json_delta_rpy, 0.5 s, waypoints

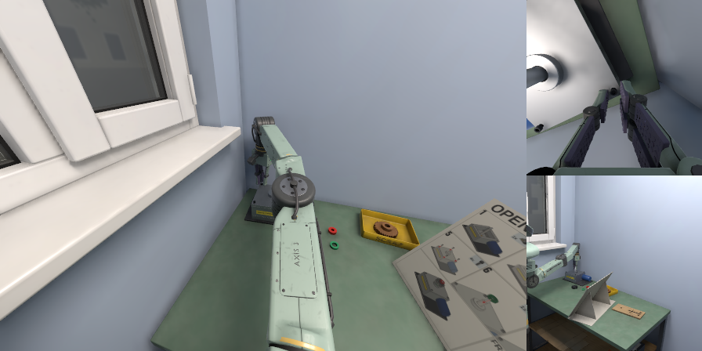R 892 234 102, 1 3 -100, 38 92 3, 16. Base. Camera 242 27 537, 82 26 -51, 30 -95 0

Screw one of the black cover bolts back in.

{"arm": {"position": {"x": 0.2, "y": 4.2, "z": -0.1}, "rotation": {"roll": -1.0, "pitch": -1.0, "yaw": 44.6}, "grip": 0.07}, "base": {"forward": -0.1, "left": 0.0, "turn_left": 0.0}}
